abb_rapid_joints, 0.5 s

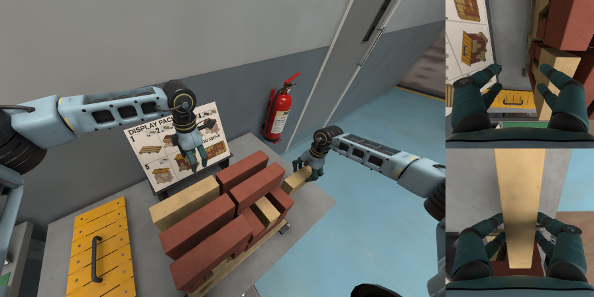R joints 73 62 -89 80 -96 75 -11, 509 -404 217, 0 0 -100, -87 -49 0, 43, tips 18 -29 130, 19 30 131, -19 30 131, -19 -29 131. L joints 105 28 -99 94 -76 86 -84, 476 69 393, -1 -1 -100, -86 -51 2, 62, tips 19 39 131, 19 -39 131, -19 -39 131, -19 39 131. Torso joints 757. Base. Camera 138 -9 779, 70 -5 -71, -7 -100 0
T_ROB_R: MoveAbsJ [73.0,62.3,-88.5,80.0,-95.9,75.0,-11.0], vmax, fine, tool0;
T_ROB_R: g_MoveTo 42.9;
T_ROB_R: Set_thumb [18.1,-29.0,130.3];
T_ROB_R: Set_index [18.6,30.1,130.9];
T_ROB_R: Set_middle [-18.6,30.0,130.8];
T_ROB_R: Set_ring [-18.6,-29.2,130.6];
T_ROB_L: MoveAbsJ [104.7,27.7,-99.2,93.9,-76.5,86.2,-84.5], vmax, fine, tool0;
T_ROB_L: g_MoveTo 61.9;
T_ROB_L: Set_thumb [19.2,38.9,131.3];
T_ROB_L: Set_index [18.6,-39.2,131.2];
T_ROB_L: Set_middle [-18.6,-39.4,131.3];
T_ROB_L: Set_ring [-18.6,39.1,130.7];
Set_torso [756.7];
Set_base [0.0,0.0,0.0];

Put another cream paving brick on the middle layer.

T_ROB_R: MoveAbsJ [85.0,74.5,-80.7,100.5,-90.7,94.4,-3.6], vmax, fine, tool0;
T_ROB_R: g_MoveTo 27.9;
T_ROB_R: Set_thumb [18.2,1.4,118.0];
T_ROB_R: Set_index [18.6,-14.7,108.0];
T_ROB_R: Set_middle [-18.6,-14.7,107.9];
T_ROB_R: Set_ring [-18.6,15.2,107.9];
T_ROB_L: MoveAbsJ [104.0,52.1,-107.5,110.1,-84.4,80.7,-72.2], vmax, fine, tool0;
T_ROB_L: g_MoveTo 61.5;
T_ROB_L: Set_index [18.6,-38.8,131.2];
T_ROB_L: Set_middle [-18.6,-39.1,131.2];
T_ROB_L: Set_ring [-18.6,39.2,130.7];
